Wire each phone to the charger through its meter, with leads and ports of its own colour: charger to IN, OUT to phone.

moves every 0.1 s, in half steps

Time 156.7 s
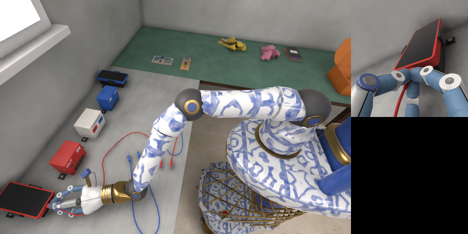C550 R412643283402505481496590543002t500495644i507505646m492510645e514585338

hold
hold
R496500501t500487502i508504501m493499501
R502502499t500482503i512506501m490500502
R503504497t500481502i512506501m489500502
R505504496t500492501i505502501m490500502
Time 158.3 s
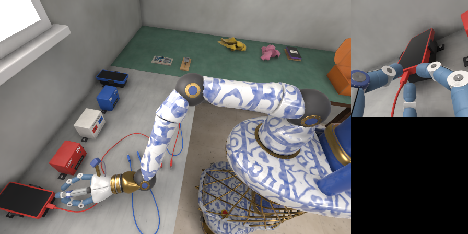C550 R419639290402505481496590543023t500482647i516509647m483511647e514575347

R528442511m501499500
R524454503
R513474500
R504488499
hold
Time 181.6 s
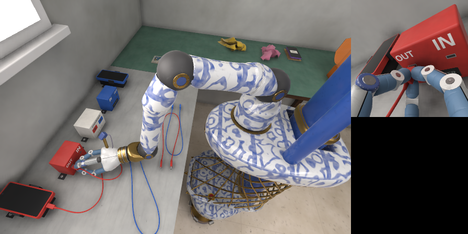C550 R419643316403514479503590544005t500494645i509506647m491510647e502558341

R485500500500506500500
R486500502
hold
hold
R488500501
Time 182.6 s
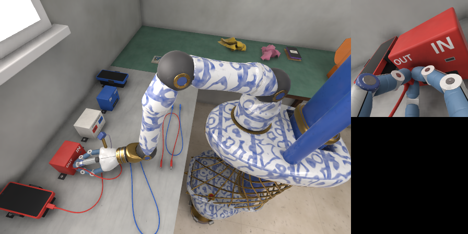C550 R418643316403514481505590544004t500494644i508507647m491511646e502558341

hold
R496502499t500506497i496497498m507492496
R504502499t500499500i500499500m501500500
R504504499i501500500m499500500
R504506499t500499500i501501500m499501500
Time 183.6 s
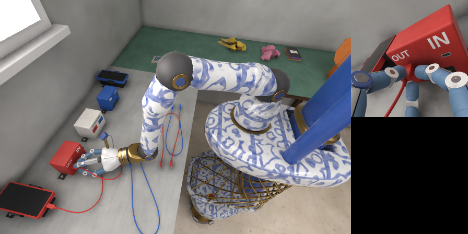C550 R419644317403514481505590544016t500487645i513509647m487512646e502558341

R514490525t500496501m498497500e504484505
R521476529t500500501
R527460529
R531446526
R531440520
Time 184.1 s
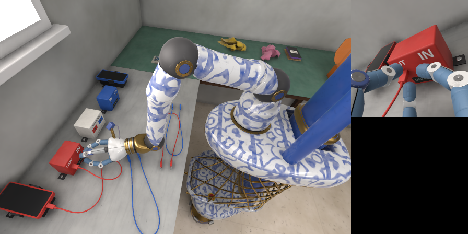C550 R426637324403514481505590544021t500482646i516510646m484509646e504549344

R528444511
R522454504
R513474500
hold
hold
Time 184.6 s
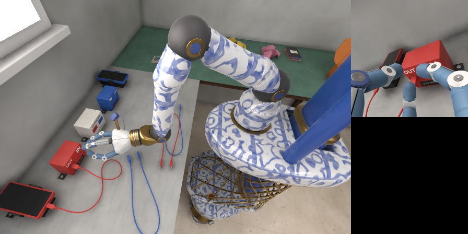C550 R430627325403514482505590544021t500482646i516510646m484509646e508540346

hold
R507498504506492498500t500498500i502500500m498501500e505494496
R515498508512484499500
R529496512520472496500t500499500
R541498517526462497500
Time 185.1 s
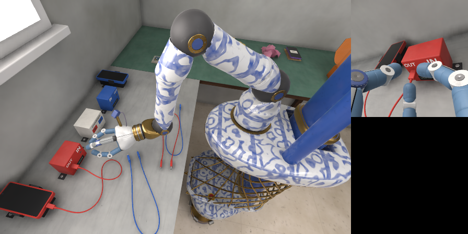C550 R435627326406518470499585553024t500480646i517510646m483510646e510537347

R548498521530454497500
R550500523535450498500
R550500523536450502500
R552500520537450504500e513478517
R551500518537450504500e514480513
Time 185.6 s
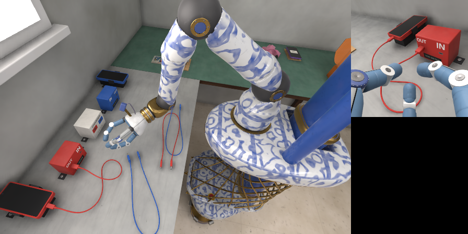C550 R448628331425532441472565571024t500480646i517510646m482510646e513531354

R548500515535450506500e515480510
R548504515536450508500e513484509
R548504513536450508500e511486503
R547504511534450511500e512486499
R547506511533450513500
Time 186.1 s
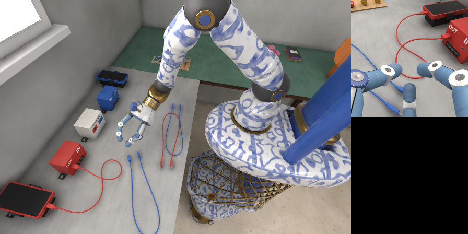C550 R462629334451548427437539567024t500480646i517510646m482510646e517526355

R546506509534450517500
R546506507533450520500
R547508505531450520500
R545508505528452523500
R547508505526450526500
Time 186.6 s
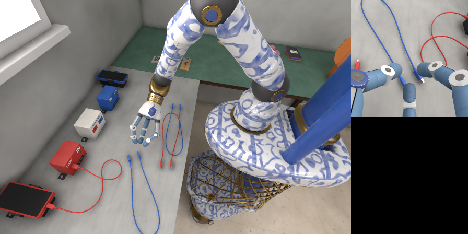C550 R473631335471560425411511544024t500480646i517510646m482510646e520523354

R547510505524450526500
R547512505521450527500
R547516505519452530500e503498489
R548520501515452531500
R545524497513450530500
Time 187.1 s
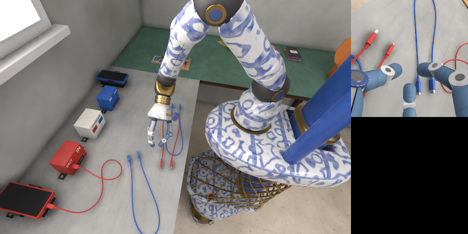C550 R486635336486568428402481501024t500480646i517510646m482510646e521522352

R540528495508454527500
R533528492504460522500
R523522493503472516500
R513514496503482510500
R508506498501490504500
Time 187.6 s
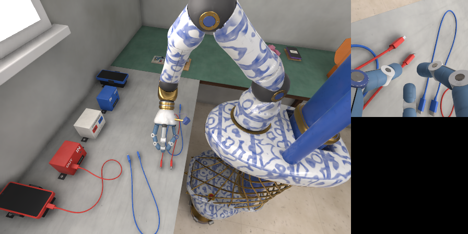C550 R494641335495570428411464471024t500480646i517510646m482510646e519525352

R501502498
hold
hold
R498502492
R495506483
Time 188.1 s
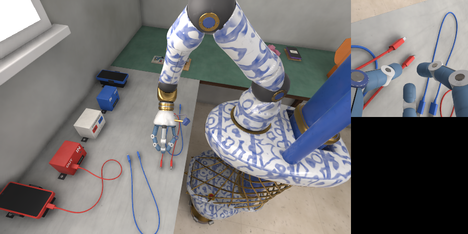C550 R494642334496570428412464469024t500480646i517510646m482510646e518525351

R492512473
R490516465
R489520464
R493524469
R497526482
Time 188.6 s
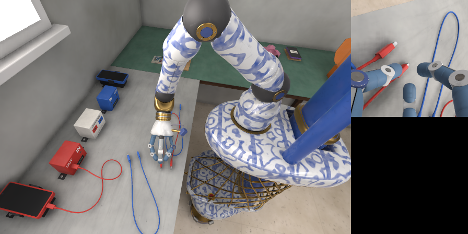C550 R492647325497570428412464469024t500480646i517510646m482510646e516529347

R498522492
R500512500
hold
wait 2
R500500500
R499504498
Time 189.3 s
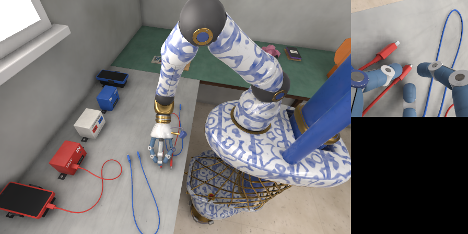C550 R492649325496570428412464469024t500480646i517510646m482510646e514531347

R499510498500498500500
R500512500
R502512499
R500498500
R498496501500500500500t500497501
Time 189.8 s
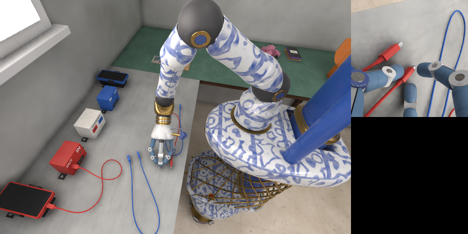C550 R492651325497570428412464469023t500482646i517510646m483511646e513532347

Rt500497501
R500500500t500499500
hold
Rt500500501
Rt500503500i497499500m503498500
R501504502t500504500i496498500
R501506504498500501500t500505500i496498500m504498500
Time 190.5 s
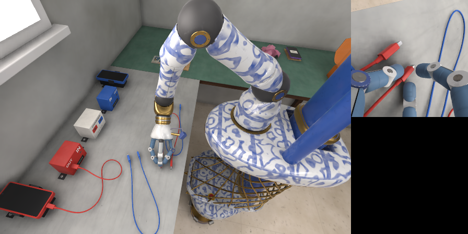C550 R492651325497569428412464469018t500484646i515509647m485509646e513532347

R501508504492500500500t500504500i496498500m504498500
R501508504486500502500t500503501i496498500m504498500
R499510502484500501500t500503501i496498500m503497500
R499510502484500501500t500503501i496497500m503497500
R498510501484500501500t500498501i496497500m499499500
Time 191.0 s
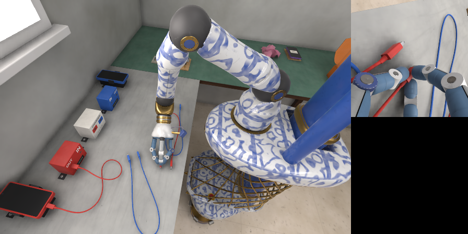C550 R492652326497561421412461473007t500490646i510506647m490508646e509538352

R498508501486502502500i496497500m498499500
R498508499i495498500
R498506499498500501500t500499501i498500499m499498500
Rt500503499i494497496m505495498
Rt500507497i489494492m510492494
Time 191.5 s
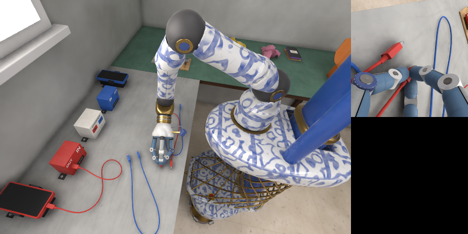C550 R492652326497555417412459476005t500491645i508504647m490508646e507541355

Rt500509495i487492491m512491492
Rm511491493
Rt500508496i499501501
Rm507494496
Ri498501501
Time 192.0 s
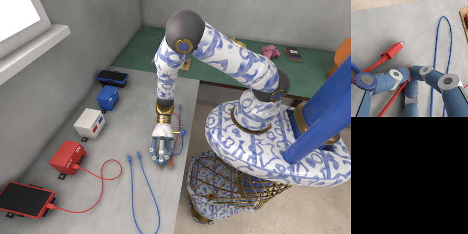C550 R492652326497555417412458476004t500492645i508505647m492508646e506541355

Ri497500499m507493495
Ri496499499m507492495
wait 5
R498486501
R495466506502504499500
R483444522510518499500
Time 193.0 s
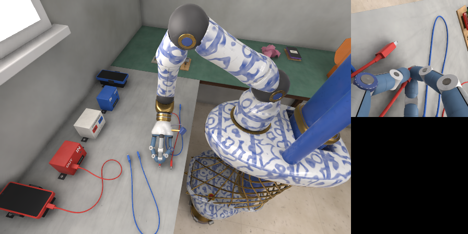C550 R491648327495556418412459478003t500492645i507505648m492508646e508538355

R470432540518532497500
R458438548518544491500
R449454548514548483500i498499499e548446492
R443468540506550477500e529470492
R443478531496548472500e513486496
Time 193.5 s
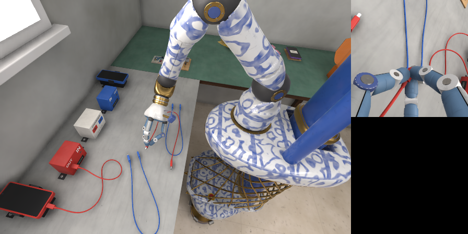C550 R479635338474567431404473511003t500492645i508504648m492508646e521522354

R445486525490548472500
R444490523483548472500
R447492518478546473500
R448494515476546474500
R451496510474544476500
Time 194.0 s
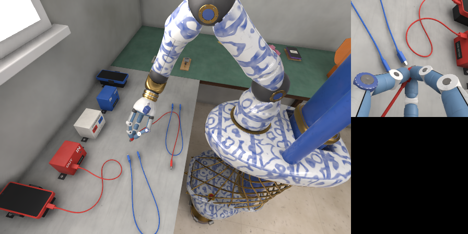C550 R464633343462564433414503551003t500492645i508504648m492508646e519524357

R456498505471544479500
R457500502469542480500
R460502497467542480500
R462504492463542482500
R465506487462540484500e479524506
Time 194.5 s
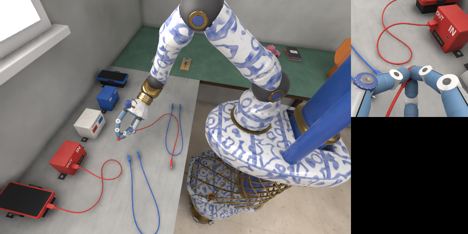C550 R453633343448552432441536573003t500492645i508504648m492508646e515529360

R468506484461540487500
R469508480459540489500
R472510477460540491500
R473510472458538491500
R473512471457538496500
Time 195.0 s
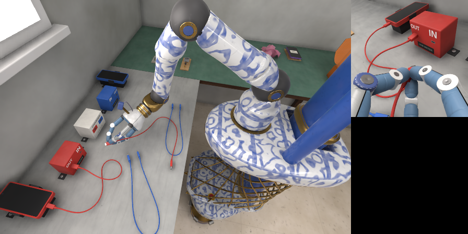C550 R444635337429533438471567568003t500492645i508504648m492508646e509536362

R471514471458538498500e474546495
R471516471459538502500
R468520470459540504500
R461526474464538506500
R460532478471532508500
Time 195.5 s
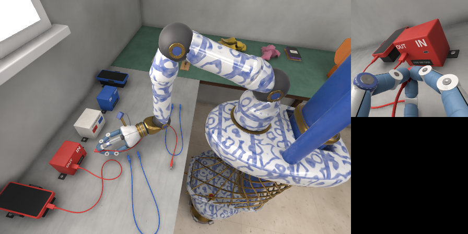C550 R435640331411512457489587547003t500492645i508504648m492508646e502550361

R468528484479524508500
R478520490487516506500
R490510495
R497504497
hold
R500498500
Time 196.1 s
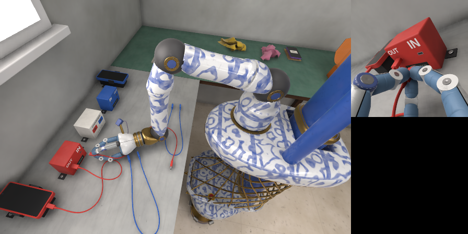C550 R430643329407506465490591541003t500492645i508504648m492508646e499560360

hold
hold
R494500502500502500500
R487500504502502501500
R481500506503504503500e499504490
R477500507505504503500
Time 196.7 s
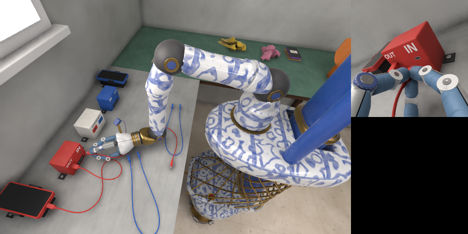C550 R427643330406505467490590543003t500492645i508504648m492508646e498560360

R476498505503504503500
R479498506
R487500504
hold
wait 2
R499500498
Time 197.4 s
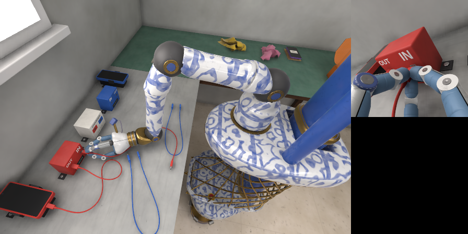C550 R424643331405504468489589544003t500492645i508504648m492508646e498561359

R497502497
R494502495
R494502495
R495502497
R495502497
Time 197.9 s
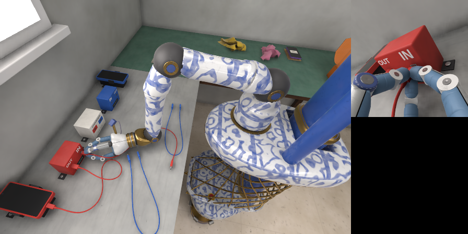C550 R423644330405505468489589544003t500492645i508504648m492508646e498562359

R493502498
R500498500
R502498501
hold
hold
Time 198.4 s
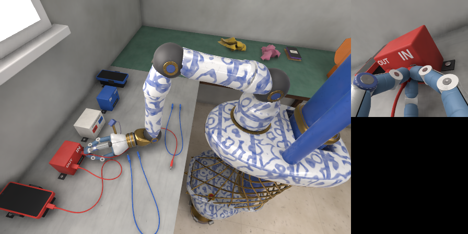C550 R423644330405504468489589544003t500492645i508504648m492508646e498562359

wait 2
R498498501
R496498501
R494498502
hold
R494500500
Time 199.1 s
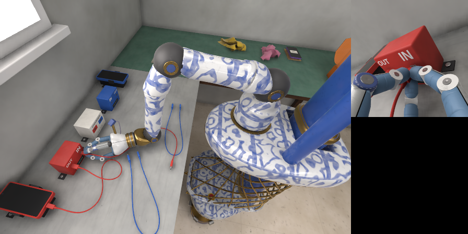C550 R422644330405505468489589544003t500492645i508504647m492508646e498562359

hold
hold
hold
Rt500514493i494497494m514488489
Rt500515493i493496494m515487489
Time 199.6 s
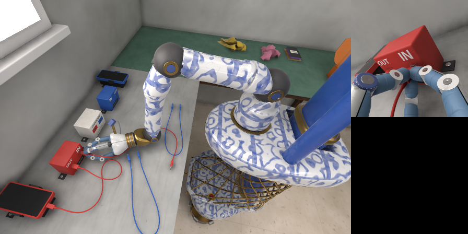C550 R422644330405505468489589544003t500493645i507504647m492508645e498562359

Ri491495493
Rt500513493i488493491m514486489
Ri485491489
Ri484490488
hold
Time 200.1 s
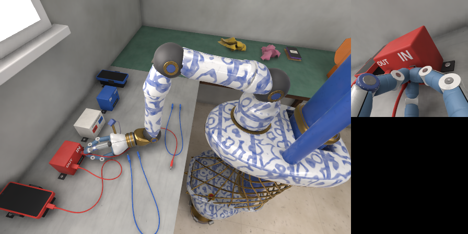C550 R422644330405505468489589544001t500494645i506503644m492509645e498562359

hold
hold
R494498500500504500500
R493498498500508500500
R493498496498508501500
R491498496498508501500
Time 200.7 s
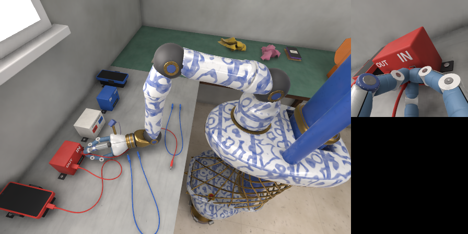C550 R422644330404505472491589544000t500494645i505503644m492509645e498562359

R487498498498508501500
R485496498499506502500
R485496498501504502500i496497499
R484498501i494496498
Ri491494496
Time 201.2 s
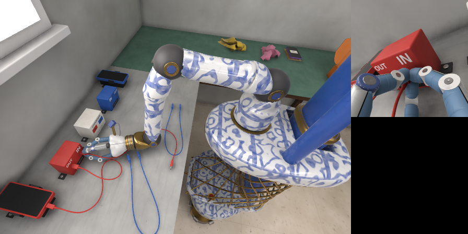C550 R421643330403504476493590544001t500494645i506504645m492509645e498563358

Ri488492493
Ri485490490
Ri484490488
R491498498t500510495i488492491m511490492
R498500499t500503498i496498498m504496498
R503502497t500498500i502502501m500501500
R504504499t500498500m499501500
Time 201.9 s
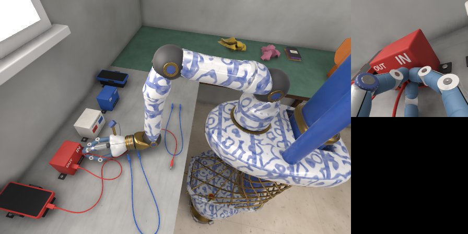C550 R421644330403504476493590544004t500492645i506504646m491510646e498563358

R504506499t500498500i502502500m499501500
Rt500498500i502502500m498501500
R504504499t500494500i507504500m494503500
R505504503t500492500m490503500
R509502508i506503501m488503501
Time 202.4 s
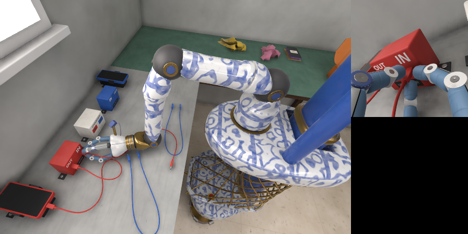C550 R421644331403504476492590544014t500484646i512508646m488508645e498563358

R513500517t500496501i504502501m487504502
R520496525500500500500m489506502
R524482533m492507502
R529466533e510462514
R531446526m501501501e517444510
